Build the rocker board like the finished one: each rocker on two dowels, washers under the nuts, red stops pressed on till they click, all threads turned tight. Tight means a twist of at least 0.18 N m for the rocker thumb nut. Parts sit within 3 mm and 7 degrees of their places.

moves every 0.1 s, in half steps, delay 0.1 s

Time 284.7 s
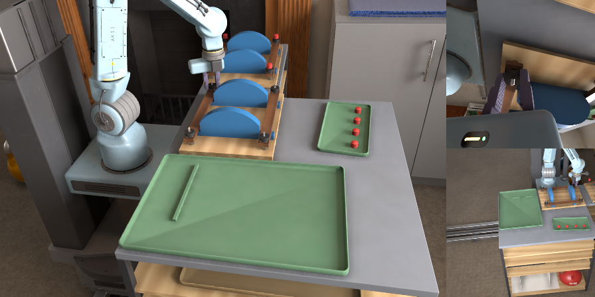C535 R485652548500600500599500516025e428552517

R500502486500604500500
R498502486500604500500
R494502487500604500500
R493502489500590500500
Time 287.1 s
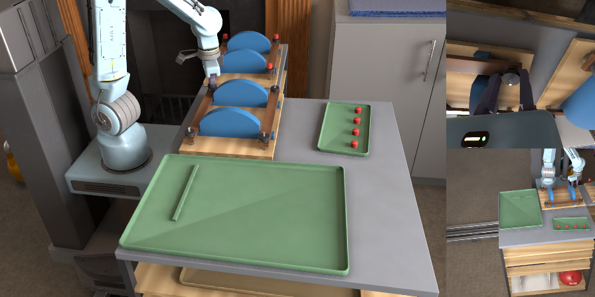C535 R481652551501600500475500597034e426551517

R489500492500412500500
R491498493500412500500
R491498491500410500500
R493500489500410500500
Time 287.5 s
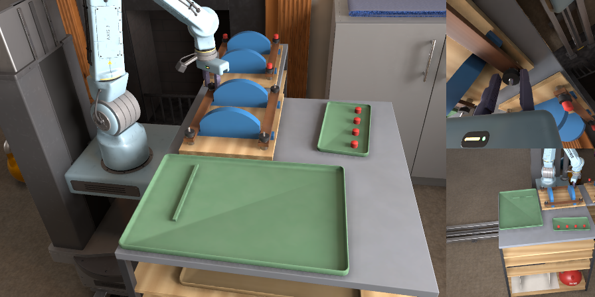C535 R479652549500600500420500560034e423551518

R495500489500412500500
R500500488500412500500
R500500488500410498500
R502500488500410498500
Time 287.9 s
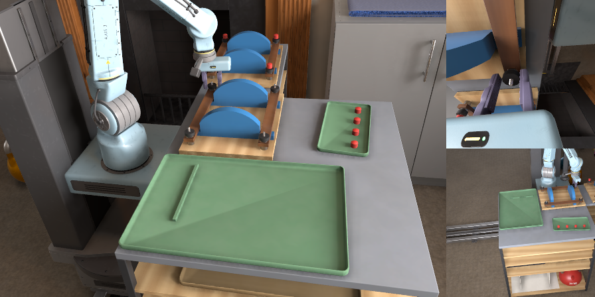C535 R478652547500600500400500496034e421551519

R504500488500410500500
R506500489500410500500
R508500489500410500500
R509500491500406500500
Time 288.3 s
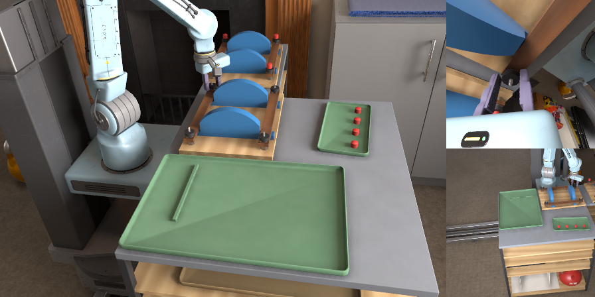C535 R479652544501600500425501434034e420551519

R511500493500402500500
R511500495500412500466
R508500501500450500500
R503500505
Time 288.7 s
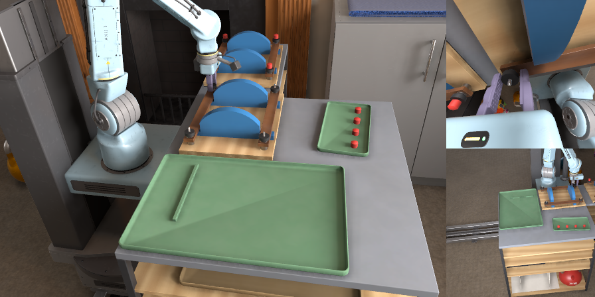C535 R481652543500600500481500402029e422551517

hold
hold
R494500501500542500500
R492500503500582500500
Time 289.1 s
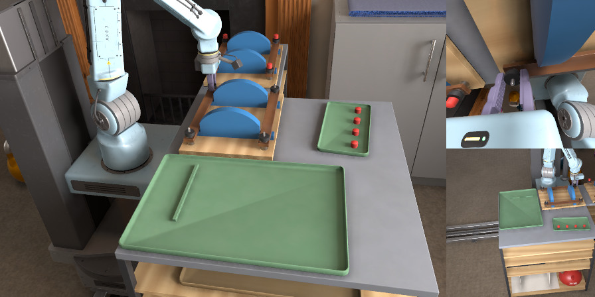C535 R481652544501600500480500402025e423551517

R489500505500596500500
R491500507500598500500
R493500509500598500500
R495500509500594500500
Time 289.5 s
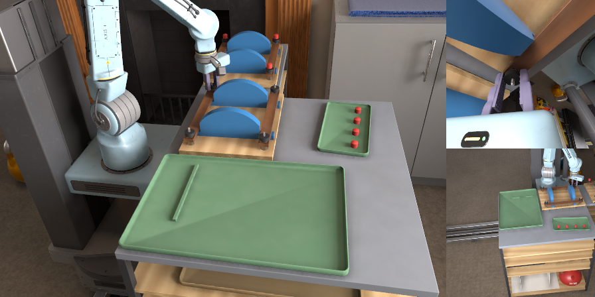C535 R479652545501600500420501440025e421551518

R497500510500594500500
R499500510500590500500
R501500510500588500500
R503500510500590500500
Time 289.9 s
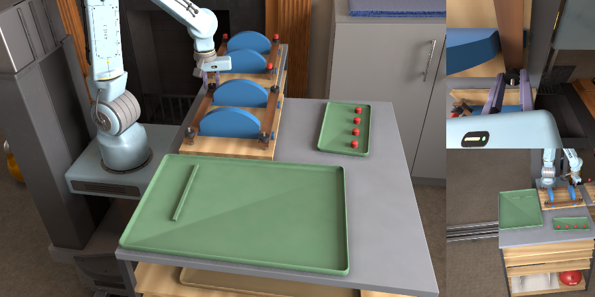C535 R479652547501600500400501506025e421551519

R505502511500590500500
R507502509500588500500
R509502509500590500500e518502488
R511500508502592500500e520502487
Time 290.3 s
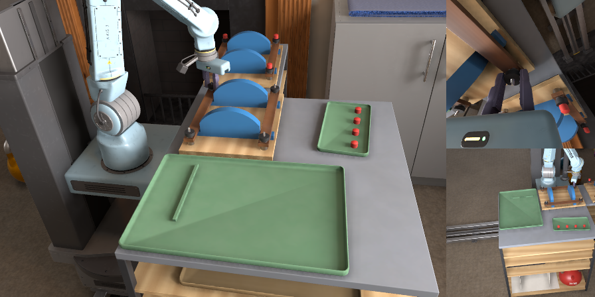C535 R479652549501600500426501567025e422551518

R513500506502592500500e520502491
R514502504500592500500
R514502502500592500500
R514502500502594500500
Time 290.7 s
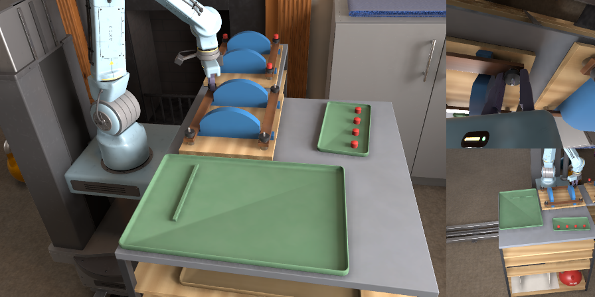C535 R481652550501600500487500599025e426551517

R514502498500596500500
R515502494500598500500
R513502492500600500500
R512502490500600500500
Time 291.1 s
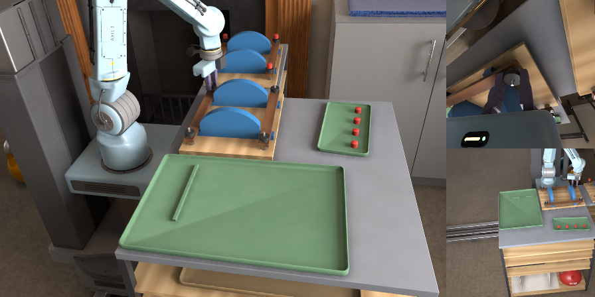C535 R483652550500600500557500582025e427551517

R510502489500602500500
R508502487500602500500
R506502485500604500500
R504502484500606500500
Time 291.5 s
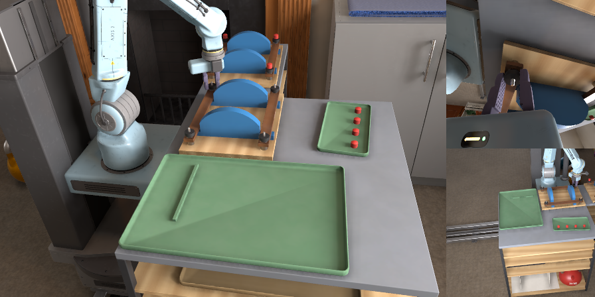C535 R485652548500600500598500518025e428551517

R500502484500604500500
R498502486500604500500
R496502487500604500500
R493502489500592500500
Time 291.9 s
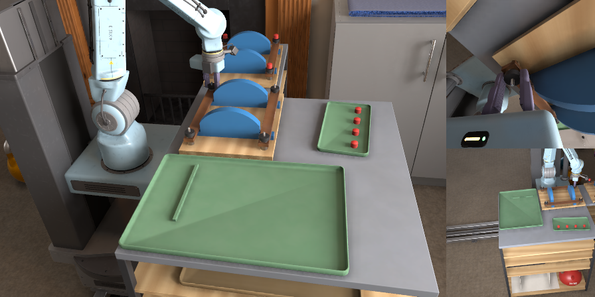C535 R485652545501600500582500442025e426551518

R495502493500554500500
R499502496500518500510
R501502496500502500509
R503500496500490500500
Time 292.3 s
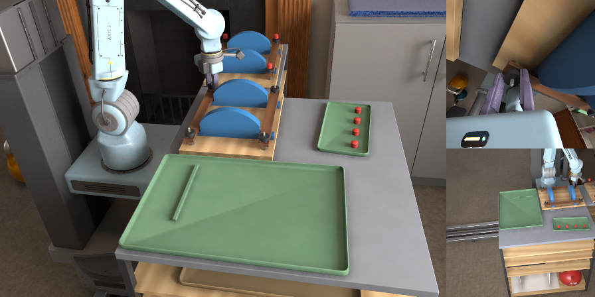C535 R484652544501600500558500418033e425551518

R506500501500452500500
R509500505500416500500
R509500509500398500500
R506500513500396500500
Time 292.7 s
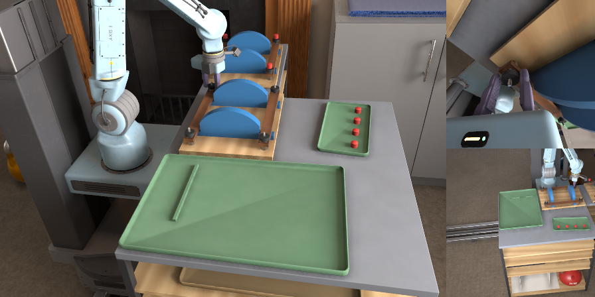C535 R485652545501600500587500450034e426551518

R504500515500394500500e511502492
R500500514500394500500e509502491
R498500514500396500500e505502495
R494500515500394500500e503500496
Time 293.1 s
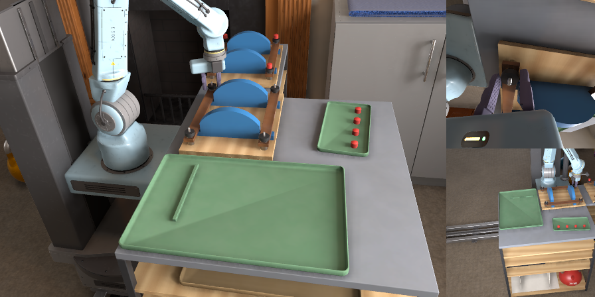C535 R486652548501600500596499528034e429552517

R492500511500396500500
R489500508500396500500
R489500507500400500500
R487500504500402500500
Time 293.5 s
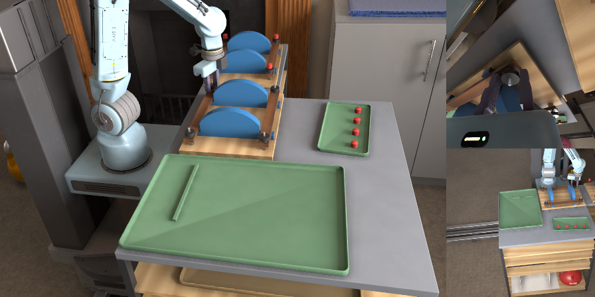C535 R484652550500600500548500588034e429552516

R488500502500404500500
R486500502500406500500
R488500498500408500500
R488500496500408498500
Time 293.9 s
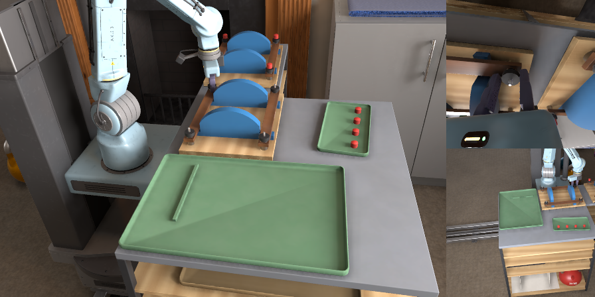C535 R481653551500600500477500597034e427551517

R489500494500410498500
R489498492500410500500
R493500489500412500500
R493500489500410500500
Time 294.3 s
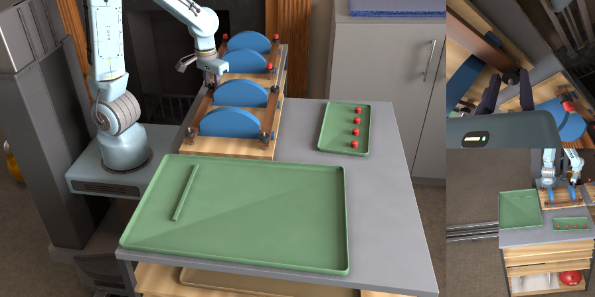C535 R479652549501600500421500561034e423551518

R495500489500410500500
R498500488500410500500
R500500488500412500500
R502500488500412500500
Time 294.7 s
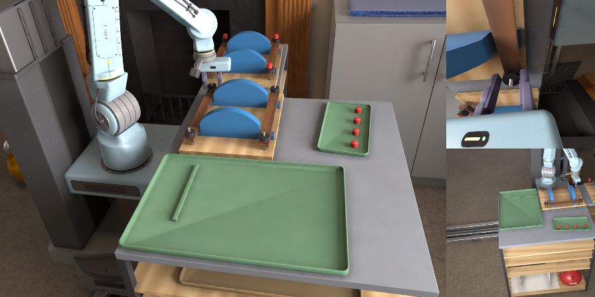C535 R478652547500600500400500498034e421551519

R504500488500410500500
R506500489500410500500
R507500491500408498500
R509500491500406498500
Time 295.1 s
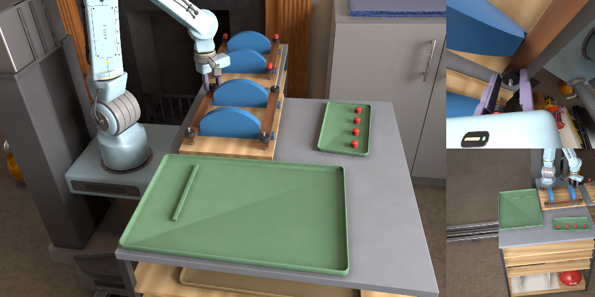C535 R479652544500600500424500435034e420551519

R511500492500404500500
R513500496500410500466
R508500501500446500500
R501500504500482500500
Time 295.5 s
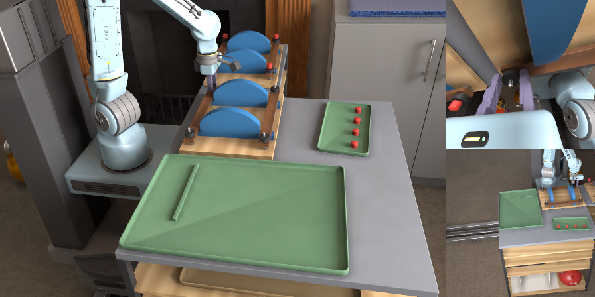C535 R481652543501600500480500402028e422551517

hold
R498500500
hold
hold
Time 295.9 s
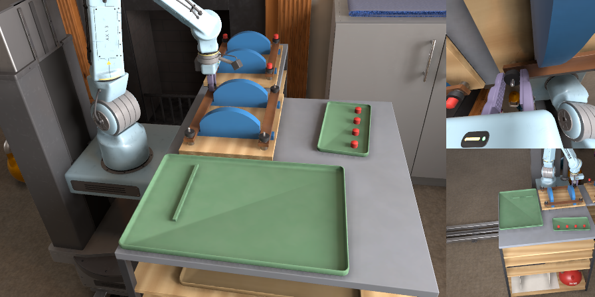C535 R482652544501600500484500401025e423551517

R494500501500542502500
R490500503500582502500
R489500505500596500500
R491500507500598500500
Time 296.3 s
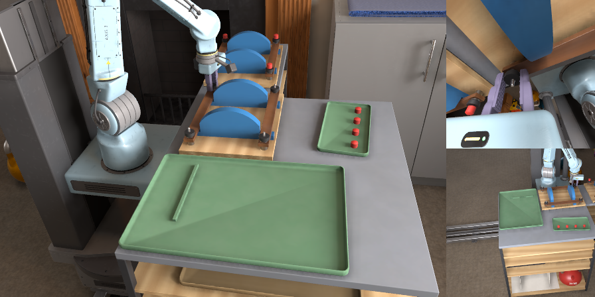C535 R480652544501600500447501415025e422551518

R493500509500596500500
R495500509500594500500
R496500512500592500500
R498500512502592500500
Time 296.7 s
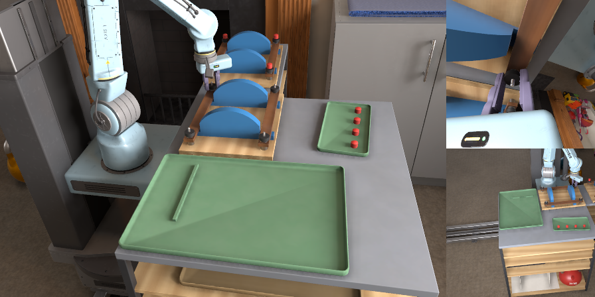C535 R479652546501600500404501472025e421551519

R500500512502590500500
R502500512502588500500
R507500511502588500500
R508500511502588500500
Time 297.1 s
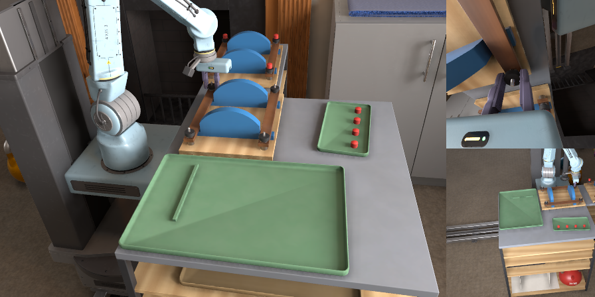C535 R479652548501600500408501539025e421551519

R509500509502590500500e520502489
R511500510502592500500e520502487
R513500506502592500500e519502493
R514500504502592500500e517502496
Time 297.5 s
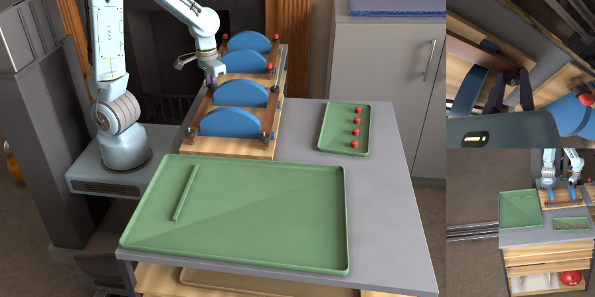C535 R480653549501600500454501589025e424551517

R516500502502594500500e515504496
R516500500502594500500
R516500498500596500500
R515500496500598500500
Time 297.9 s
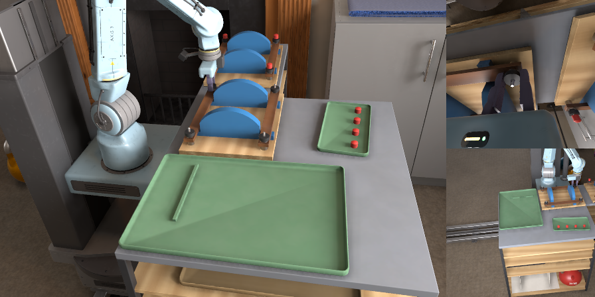C535 R482653550500600500523500597025e427551517

R513500492500600498500
R514500490500600500500
R512500488500602500500
R508500487500602500500
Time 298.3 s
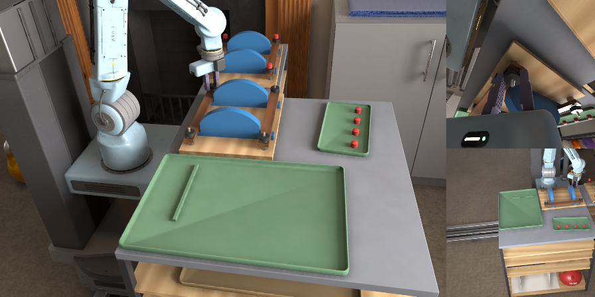C535 R484653549500600500584500554025e428552517

R506502485500602500500
R502502484500606500500
R500502484500606500500
R498502486500604500500
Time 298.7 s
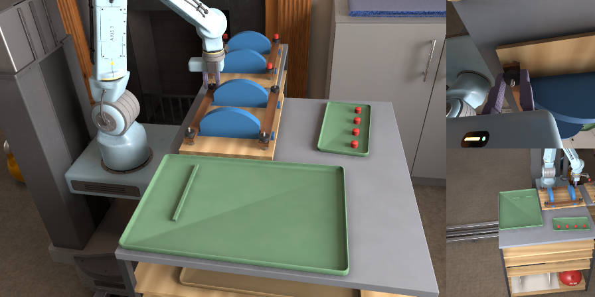C535 R485653547500600501598500478025e427552518

R494502487500602500500
R493502489500592500500
R495502491500556500500
R497502495500518500510
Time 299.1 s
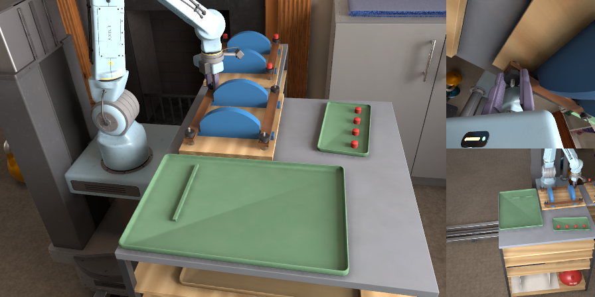C535 R484653545501600500560500420025e425551518

R499502496500502500509
R503500496500490500500
R508498501500452500500
R509498505500416500500
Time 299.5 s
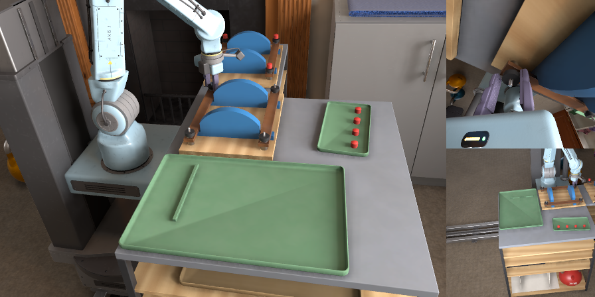C535 R484653544501600500563500423034e425551518

R509500509500398500500
R506500513500394500500
R504500515500394500500e513502492
R500500514500394500500e511502492
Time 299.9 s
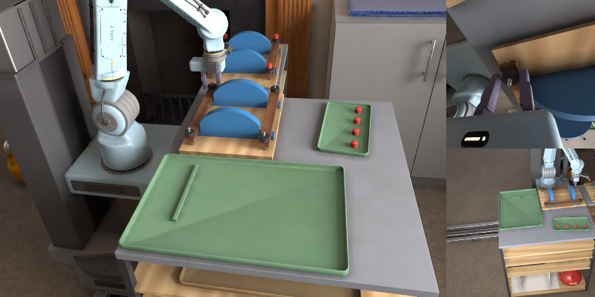C535 R486653546500600501599500488034e428552518

R498500514500394500500e507500495
R494500515500394500500e502500498
R492500511500396500500e498500498
R489500508500398500500e496498499
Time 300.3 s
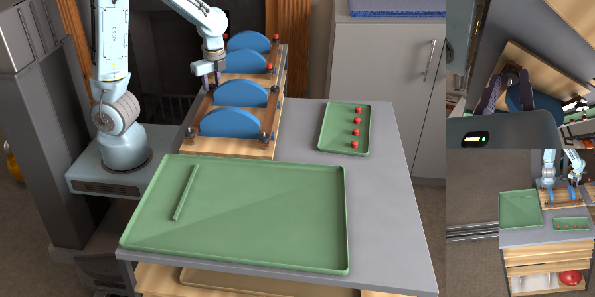C535 R485653549500600500577500563034e429552516

R487500506500400498500e494498499
R487500504500402498500e492498501
R488500502500404500500e490500503
R488500502500406500500e488500502
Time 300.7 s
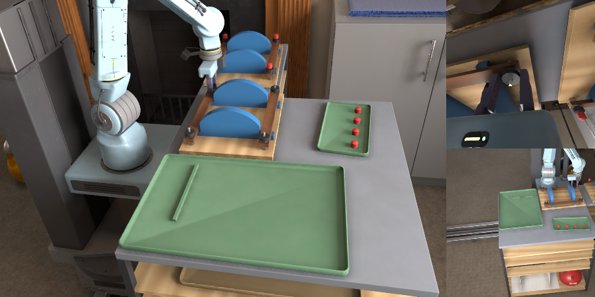C535 R482653551501600501513499599034e428551516

R488500498500406500500e486498502
R489500494498410500500e485496504
R489500494500410500500e485496506
R491500493500410500500e483498506
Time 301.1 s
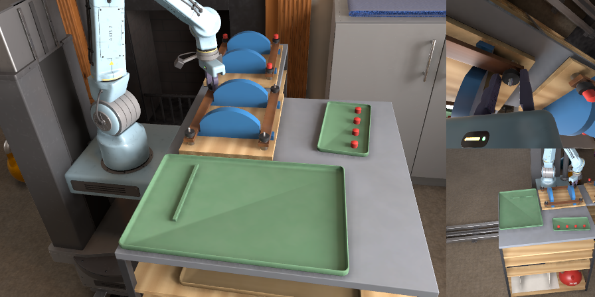C535 R480653550500600500446500584034e425551517

R491500491500410498500e483498506
R493500489500412500500
R496498487500412500500
R498500488500410500500
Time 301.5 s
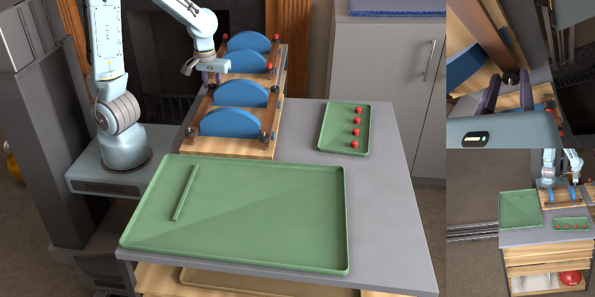C535 R478653548500600500405500531034e422551518

R500500488500410500500
R502500488500412500500
R504500488500412500500
R506500489500410500500
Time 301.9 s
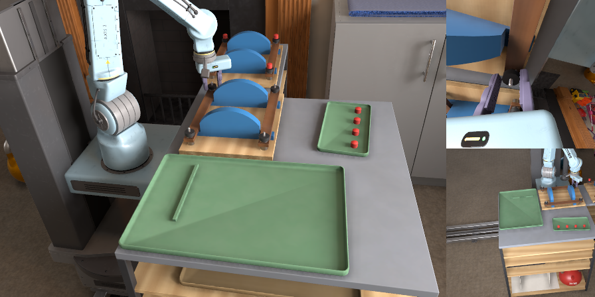C535 R478652545500600500406500465034e420550519

R508500489500408500500
R509500493500406498500
R511500493500402500500
R511500495500410500466
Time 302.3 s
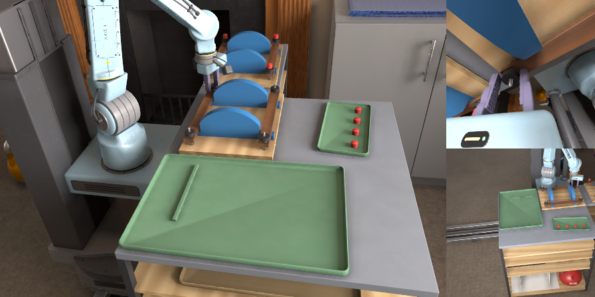C535 R480653543501600500452500412034e421551518

R508500501500446500500
R503500505500482500500
hold
R500500500
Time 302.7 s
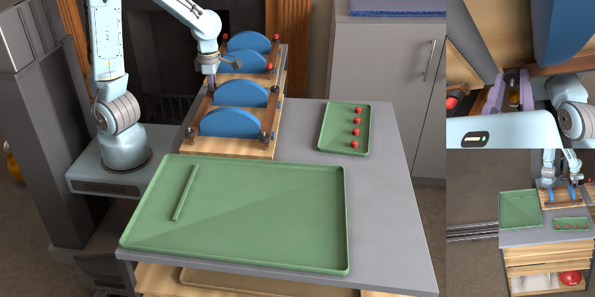C535 R482653544501600500484500401025e423551516

hold
hold
R494500501500544500500
R492500503500586500500
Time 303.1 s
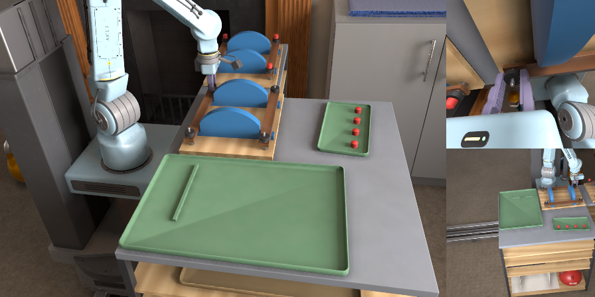C535 R481653544501600500479500402025e423551516

R489500505500598500500
R491500507500598500500
R493500507502594500500
R495500509502592500500
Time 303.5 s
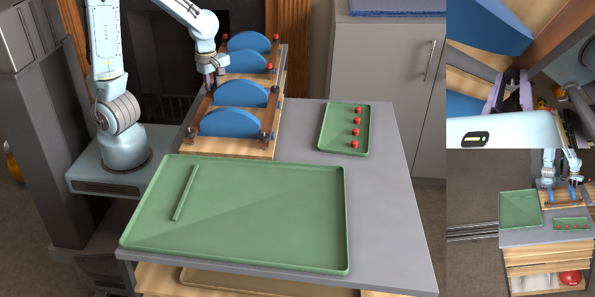C535 R479653545501600500419501441025e421551518

R497500510500592500500
R499500510500592500500
R501500510500592500500
R503500510500590500500
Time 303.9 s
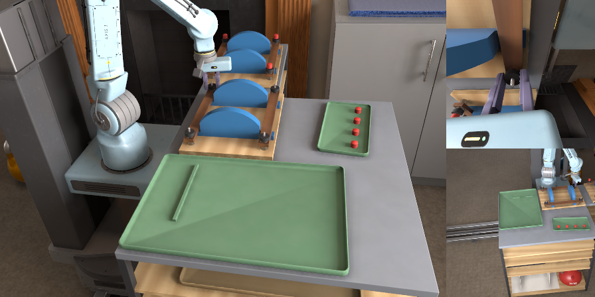C535 R479653547501600500400501507025e421551518

R505500511500592500500
R507500509502592500500
R509500509502592500500
R511500508500592500500
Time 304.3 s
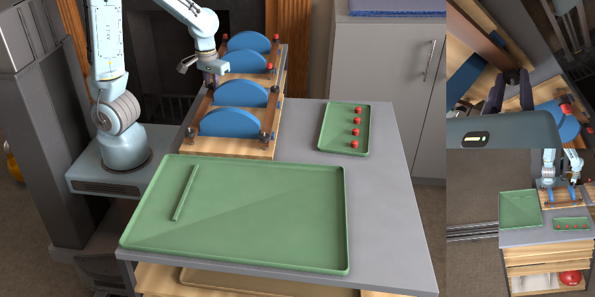C535 R479653549501600500428501569025e423551518

R511500506500594500500
R514500504502594500500
R514500502500594500500
R514500500500596500500
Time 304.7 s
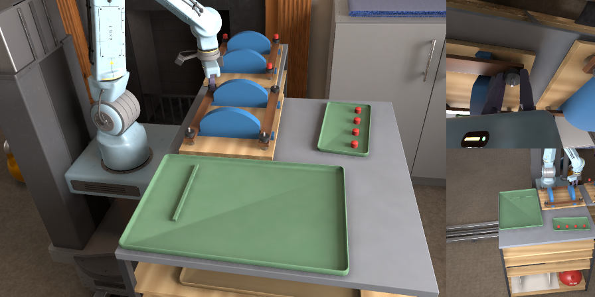C535 R481653550501600500491500600025e426551518

R514500498500596500500
R513500496500596500500
R513500492500600500500e509502493
R511500492500602500500e507502493
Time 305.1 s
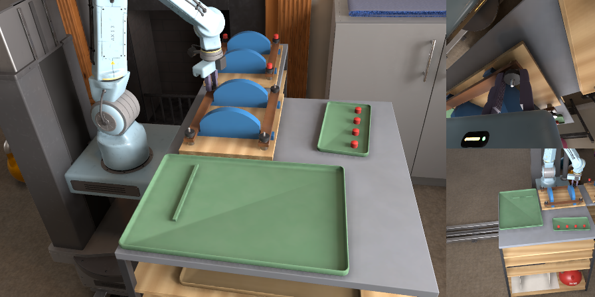C535 R483653549500600500560500580025e427551518

R510500489500602500500
R508500489500588500500
R505500491500570500500
R503500492500554500500
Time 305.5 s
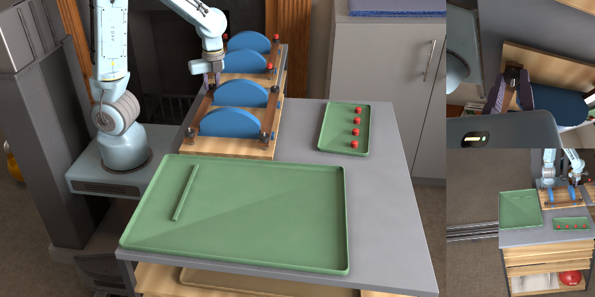C535 R485653548500600500597500523025e428552517

R503500492500542500500
R503500494500524500500
hold
hold
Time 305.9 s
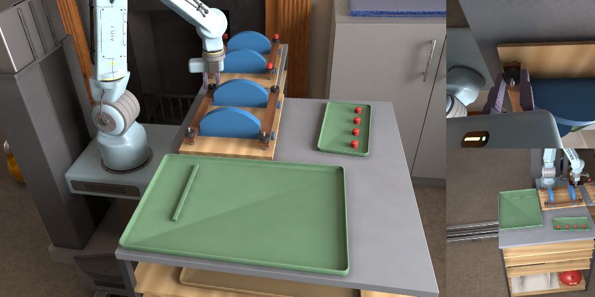C535 R485653547500600500600500499025e428552517

R500500500500500500500
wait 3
R500500500500500500510
R500500498500502500508
hold
R500500498500502500500
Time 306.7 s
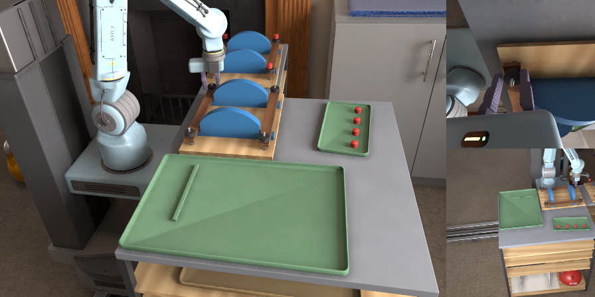C535 R485653547500600500600500498034e428552517

hold
hold
R502476500
R504450499
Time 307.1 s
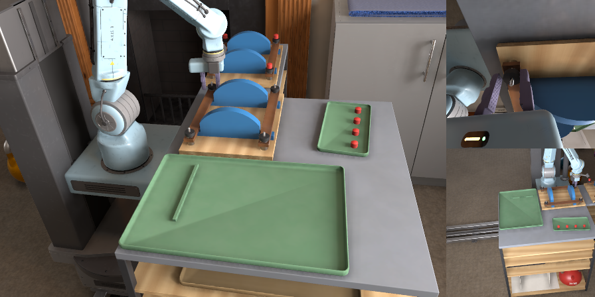C535 R485653547500600500600500498033e428552517

R511426493
R524414487500498500493
R540426473500494500500
R554452461500488500500
